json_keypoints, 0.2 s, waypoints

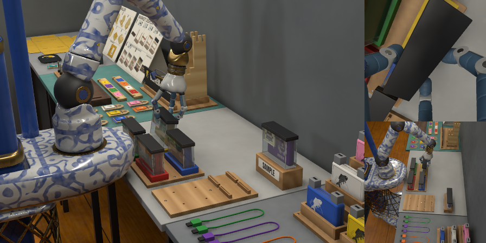R 401 149 127, -20 5 -98, 98 0 -20, 48, tips 0 -38 147, 25 15 145, -25 15 145. Base. Camera -230 -1540 780, 35 87 -35, 92 -39 -4
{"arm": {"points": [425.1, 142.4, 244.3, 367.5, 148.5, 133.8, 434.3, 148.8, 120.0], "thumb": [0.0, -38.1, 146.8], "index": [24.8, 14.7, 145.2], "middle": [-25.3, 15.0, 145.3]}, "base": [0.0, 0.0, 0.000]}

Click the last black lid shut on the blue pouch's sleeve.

{"arm": {"points": [428.5, 151.6, 241.3, 379.1, 152.5, 128.8, 431.1, 152.2, 118.4], "thumb": [0.0, -19.7, 141.1], "index": [22.6, 3.2, 142.3], "middle": [-23.1, 3.4, 142.4]}, "base": [0.1, 0.0, 0.000]}
